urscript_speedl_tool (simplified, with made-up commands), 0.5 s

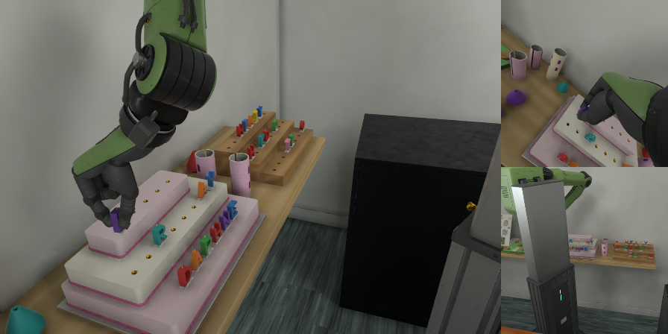R -196 289 397, -3 100 -3, -97 -3 22, 0, tips 15 36 125, 16 56 126, 6 45 65, -11 42 57. Base. Camera 478, -2 48 88, 100 4 0

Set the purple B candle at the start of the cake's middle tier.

speedl(in_tool([0.000, -0.001, 0.022, 0.00, 0.00, 0.00]), a=5)
rq_move(255)
set_thumb([0.000, 0.000, 0.000])
set_index([0.000, 0.000, 0.000])
set_middle([0.000, 0.000, 0.000])
set_ring([0.000, 0.000, 0.000])
set_base([0.000, 0.000, 0.000])
